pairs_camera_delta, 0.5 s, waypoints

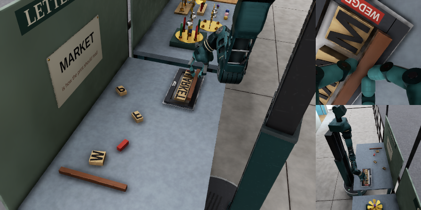R 205 -148 1384, -9 77 63, 96 24 -16, 11, tips 0 -25 153, 7 4 147, -7 4 147. Base. Camera 1674, 4 -76 -65

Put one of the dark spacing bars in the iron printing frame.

position x=-5 y=+7 z=+7 rotation rx=+0.0 ry=+0.4 rz=+0.4 grip=-11 thumb thumb_x=+0 thumb_y=+29 thumb_z=-15 index index_x=-10 index_y=-13 index_z=-10 middle middle_x=+12 middle_y=-13 middle_z=-11 | base forward=+0 left=+0 turn_left=+0.0
